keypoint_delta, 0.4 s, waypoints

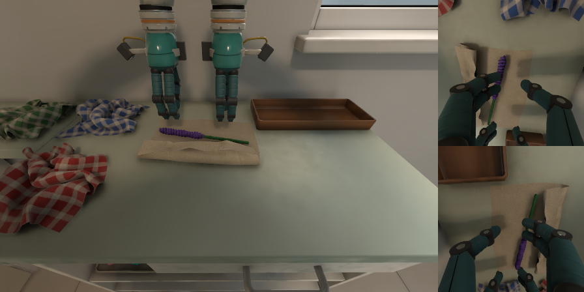R 15 190 336, 0 100 -7, -1 -7 -100, 35, tips 0 -26 145, 12 26 147, -12 26 147. L -106 191 346, 0 100 -8, 1 8 100, 33, tips 0 25 145, 12 -25 146, -12 -25 146. Base. Head 0 42. Camera 1050, 0 67 74, 100 0 0

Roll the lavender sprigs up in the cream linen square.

R501522503500497513500505522t500501500i500499500m500499500 L500522506500498512501505521t500501500i500501500m500501501
